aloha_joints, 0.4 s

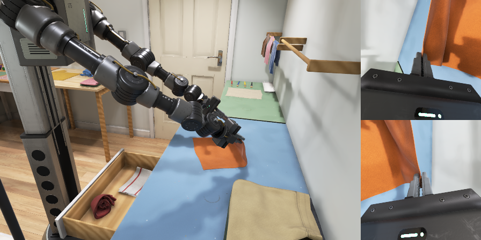R joints 53 13 -64 25 -13 8 -28, 798 -202 925, 76 39 -52, 55 5 84, 7. L joints 48 -10 -37 19 0 -10 -52, 784 28 920, 80 -27 -54, -57 -5 -82, 2. Torso joints 926. Base. Camera 515 -1039 1410, 3 91 -42, 100 -3 0
[0.843, -0.173, -0.637, 0.329, -0.003, -0.168, -0.910, 0.02, 0.922, 0.221, -1.110, 0.438, -0.224, 0.144, -0.488, 0.07, 0.926, 0.000, 0.000, 0.000]

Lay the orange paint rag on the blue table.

[0.727, -0.120, -0.652, 0.558, 0.011, -0.290, -0.916, 0.05, 0.866, 0.284, -1.093, 0.586, -0.235, 0.063, -0.475, 0.04, 0.926, 0.000, 0.000, 0.000]
